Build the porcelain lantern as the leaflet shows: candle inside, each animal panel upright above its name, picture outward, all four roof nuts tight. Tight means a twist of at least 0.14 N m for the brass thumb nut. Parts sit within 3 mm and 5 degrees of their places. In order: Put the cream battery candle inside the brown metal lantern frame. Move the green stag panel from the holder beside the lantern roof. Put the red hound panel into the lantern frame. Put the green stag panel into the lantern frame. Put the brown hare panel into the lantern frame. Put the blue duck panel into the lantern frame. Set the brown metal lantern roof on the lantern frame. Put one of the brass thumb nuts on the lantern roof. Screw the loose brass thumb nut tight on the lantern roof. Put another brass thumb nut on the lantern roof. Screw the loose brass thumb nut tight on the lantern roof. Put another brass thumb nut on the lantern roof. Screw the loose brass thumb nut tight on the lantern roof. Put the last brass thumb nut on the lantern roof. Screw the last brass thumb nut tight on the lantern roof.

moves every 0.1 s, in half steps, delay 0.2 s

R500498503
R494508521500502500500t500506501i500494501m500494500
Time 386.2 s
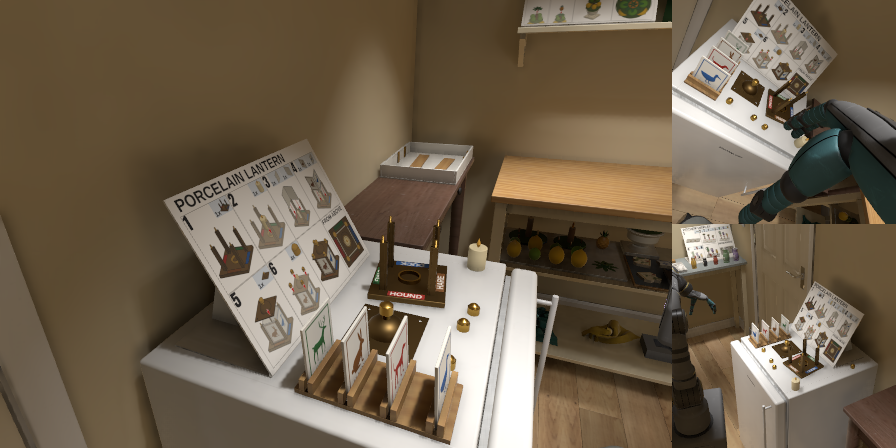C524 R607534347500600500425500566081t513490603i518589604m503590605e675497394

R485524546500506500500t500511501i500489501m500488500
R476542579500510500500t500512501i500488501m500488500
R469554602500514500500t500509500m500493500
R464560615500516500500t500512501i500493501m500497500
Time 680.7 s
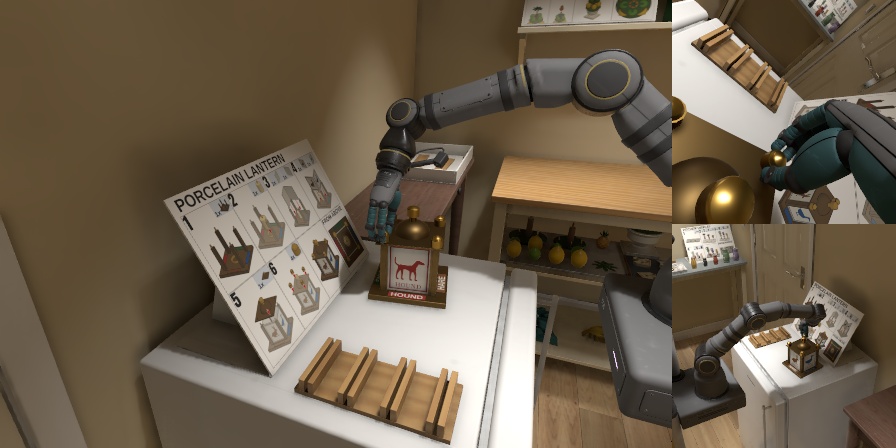C524 R520581423500600500441500419016t512526605i518554605m503554605e603516416

R498498499500622500500i499485494m501492497
R498498499500636500500t504529486i499481492m501490497
R499498502500632500500t505534482i498477490m501488496
R499500502500622500500t506536479i498476489m501487495
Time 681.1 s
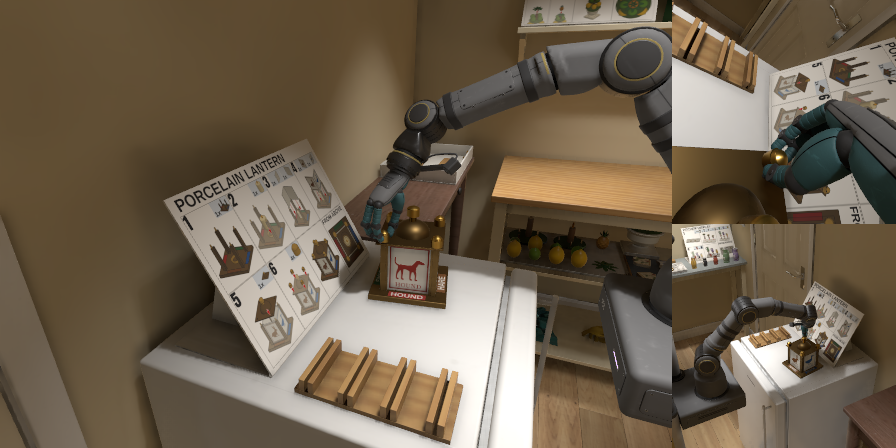C524 R520581423500600500408500460013t512528604i519553605m503553604e610506406

R499500502500612500500t506532483i497480491m501488495
R499500502500608500500t507528487i496483493m500491496
R499500502500606500500t506524489i499484494m501492496
R500500503500612500500t503520492i502486495m501494497
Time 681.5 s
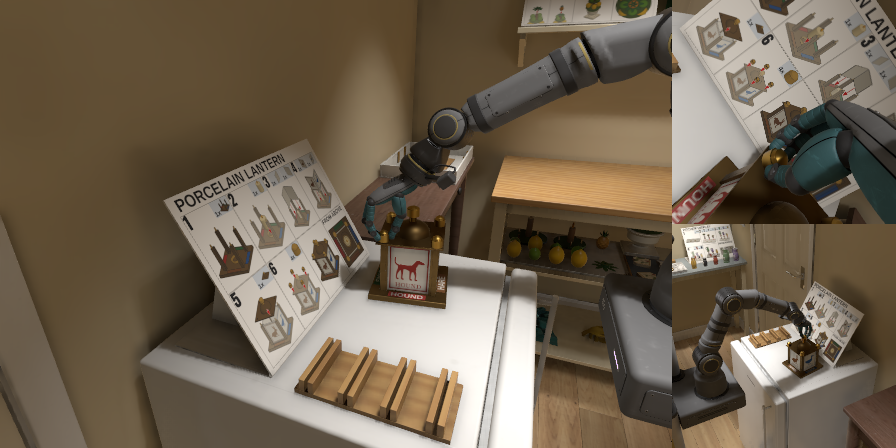C524 R520581423501600499402501522012t511528604i518553605m503553605e612502395

R498498503503622500500t501517494i500488496m501495498e442536404
R498498503503632500500t500516494
R498498503504638498500t500517494i499487496
R499498504503640500500t501519493
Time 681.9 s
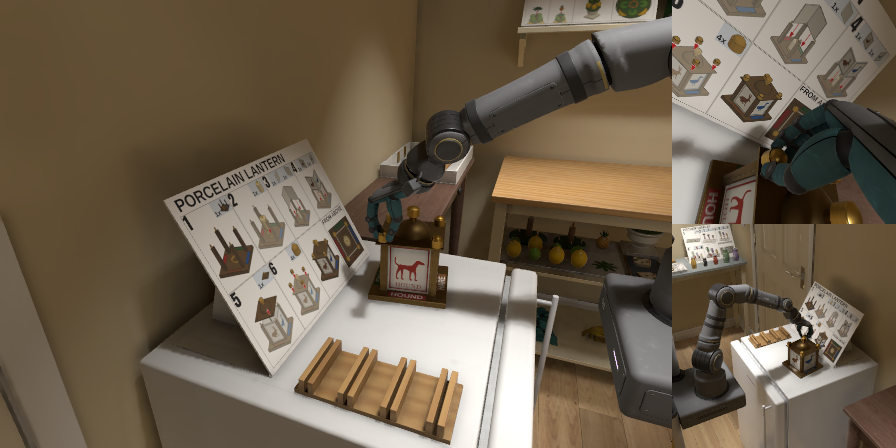C524 R520581423500600498443501582013t514528604i518554605m503552605e603506376

R499498504501640498500t502521492i499487496m501495498
R502498504501630498500
R502500504501608498500t503520493i498489496
R502500504500578497500t503518494i498490497m500495498
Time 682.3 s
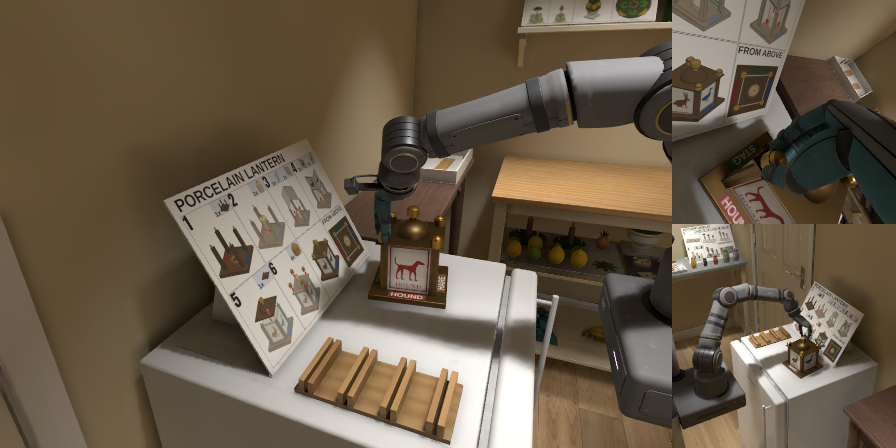C524 R519581423499600500519500598013t512527604i519553605m503552605e588521372

R503500502500544497500t503516494i498491497m500496498
Rt503516495i499492497
Rt503514495
Rm501497499
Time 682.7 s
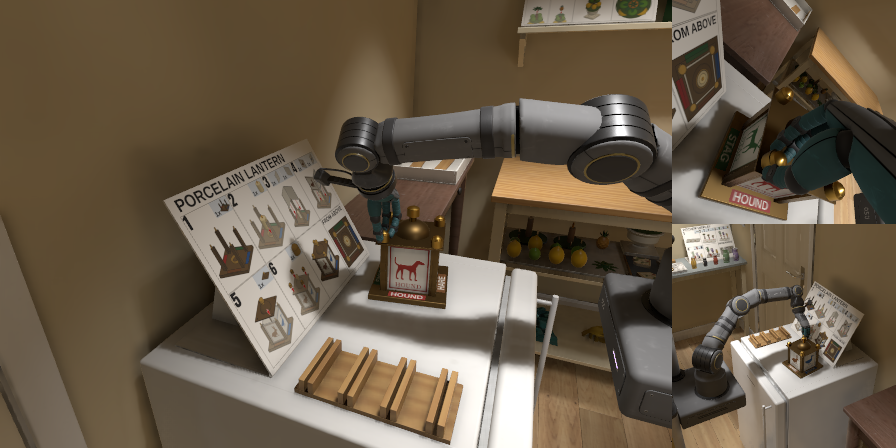C524 R519581423500600501559500581013t512527604i518553605m503552605e581531377

Rt503517494i499490497m501496499
R503498502498498499500t502510497i499495498m500498499
R503498502498494499500t500501500i500499500m499500500
R503498502498486499500t500499500i500501500m500501500
R503496502498472499500t500499500i500502500m500502500
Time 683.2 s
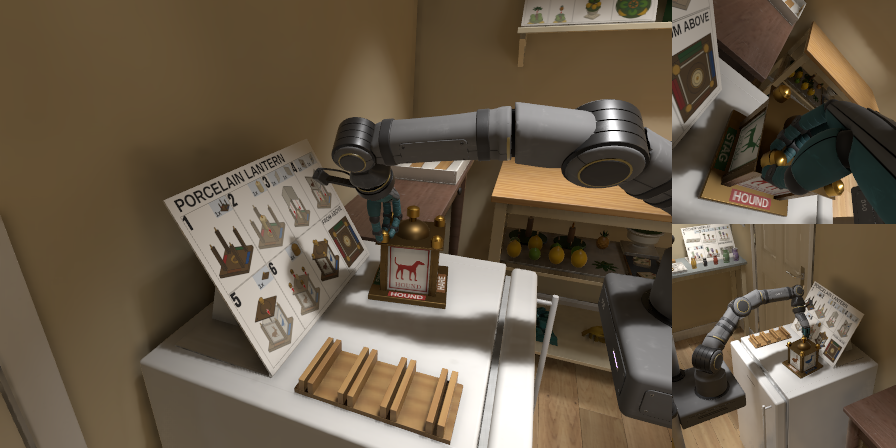C524 R519581423500600501559499581014t513526604i518553605m503552605e581531377

R503494502500450500500t500499500i500502500m500503500
R502492501500420500500t500498500i500503500m500503500
R502492501500396500500t500494499i500505500m500505500
R503494500500382500500i500503500
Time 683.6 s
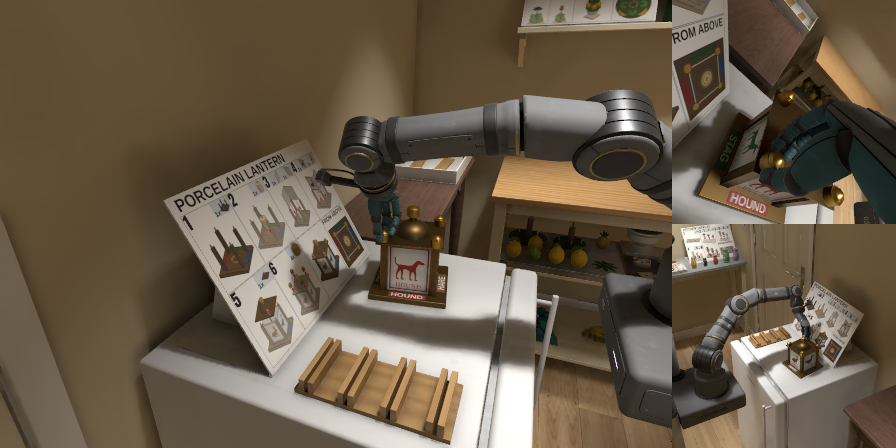C524 R519581424500600500548500588019t513524605i518555605m503554605e583527374

R503496500500376500500i499502500
R503498500500376500500t500499500
R501500498500376500500
R500500500499376502500
